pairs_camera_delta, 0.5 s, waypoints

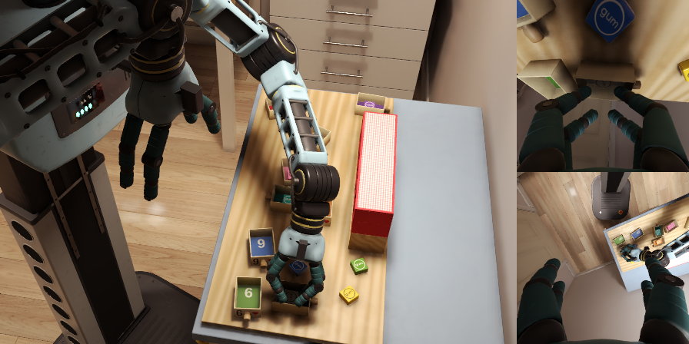R -109 -27 779, 0 67 75, 53 -63 56, 112, tips 19 -66 131, 19 66 131, -19 66 131, -19 -66 131. L 62 228 1154, -18 95 27, 98 20 -6, 29, tips 19 23 131, 19 -23 131, -19 -15 129, -19 15 129. Base. Camera 1873, -1 -67 -74

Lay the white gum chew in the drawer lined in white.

R: position x=+0 y=+0 z=+0 | L: position x=+1 y=-16 z=-14 rotation rx=+0.8 ry=+0.8 rz=+0.2 grip=+4 thumb thumb_x=+0 thumb_y=+2 thumb_z=+0 index index_x=+0 index_y=-4 index_z=+0 middle middle_x=+0 middle_y=-5 middle_z=+0 ring ring_x=+0 ring_y=+4 ring_z=+0 | base forward=+0 left=+0 turn_left=+0.0
